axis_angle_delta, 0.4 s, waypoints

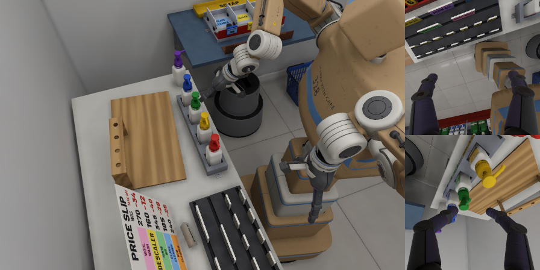R 443 -139 1101, 44 -24 -87, 66 74 13, 50, tips 0 -34 146, 0 33 146. L 248 291 1205, 0 0 -100, 0 -100 0, 126, tips 0 75 146, 0 -74 147. Base. Camera 523 564 1876, -5 -56 -83, -100 8 0

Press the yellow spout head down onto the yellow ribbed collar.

right position: 1.2 3.5 -1.8; rotation: 0.71 0.55 -0.44 37.5; gripper: 4.6; thumb: 0.0 0.3 0.0; index: 0.0 -0.1 0.0
left position: 0.1 -0.1 0.0; rotation: 0.98 0.09 -0.16 0.1
